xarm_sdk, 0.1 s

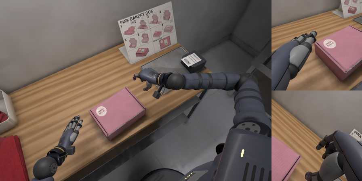R 557 -223 1001, 36 14 -92, 92 11 37, 40, tips 15 9 125, 15 84 125, 6 44 74, -10 40 66, -22 39 59. L 527 144 958, -15 -54 -83, -93 36 -6, 30, tips 55 -104 74, 27 -144 97, 4 -153 102, -18 -145 97, -40 -123 85. Base. Camera 195 128 1728, 40 -36 -84, -67 -74 0
right.set_servo_cartesian([556.7, -222.5, 1001.0, 158.0, -5.4, 98.9])
right.set_gripper_position(351)
right.move_thumb(14.9, 9.2, 124.6)
right.move_index(14.8, 83.9, 125.4)
right.move_middle(6.0, 43.8, 74.3)
right.move_ring(-9.8, 40.0, 66.1)
right.move_little(-21.6, 39.2, 59.4)
left.set_servo_cartesian([526.8, 144.0, 957.8, -175.7, -33.6, -113.6])
left.set_gripper_position(262)
left.move_thumb(55.1, -103.8, 74.0)
left.move_index(26.6, -143.8, 96.8)
left.move_middle(4.5, -153.0, 101.6)
left.move_ring(-17.8, -145.0, 97.3)
left.move_little(-39.8, -122.7, 85.4)
base.move(0.0, 0.0, 0.0)

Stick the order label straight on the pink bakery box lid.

right.set_servo_cartesian([560.0, -226.0, 999.9, 157.6, -6.4, 101.0])
right.set_gripper_position(348)
right.move_thumb(14.9, 9.3, 124.6)
right.move_index(14.8, 84.1, 125.4)
right.move_middle(6.0, 43.9, 74.8)
right.move_ring(-9.8, 40.0, 66.5)
right.move_little(-21.2, 39.3, 59.3)
left.set_servo_cartesian([526.6, 143.4, 957.3, -175.7, -33.7, -113.7])
left.set_gripper_position(261)
left.move_thumb(55.9, -103.5, 74.2)
left.move_index(25.9, -143.7, 96.9)
left.move_middle(4.1, -153.0, 102.2)
left.move_ring(-17.8, -144.9, 97.3)
left.move_little(-39.9, -122.7, 85.4)
base.move(0.1, 0.0, 0.0)
